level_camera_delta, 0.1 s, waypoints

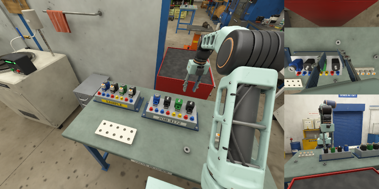R 303 475 554, 0 100 -1, 100 0 -4, 48. Base. Head 17 44. Camera 639, 0 69 72, 100 0 0

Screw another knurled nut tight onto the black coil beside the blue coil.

R545561506501435501500 B500500500 E502499
